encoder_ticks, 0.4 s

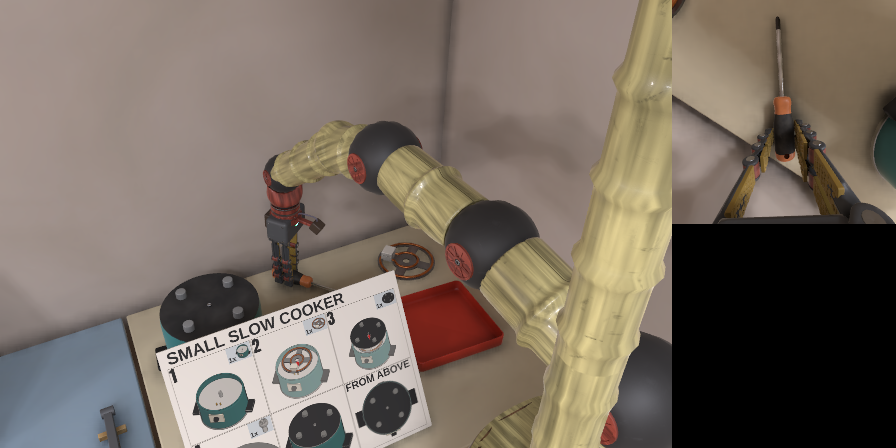R joints -3 76 -1 50 2 52 -34, 854 50 28, 5 3 -100, -59 81 -1, 33. Torso joints 273. Base. Camera -181 456 976, 71 -37 -59, -48 -87 -4
2015,2912,2035,2623,2069,2634,1660,33,273,0,0,2048

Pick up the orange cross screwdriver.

2055,2745,2103,2804,2290,2453,1375,29,273,0,0,2048
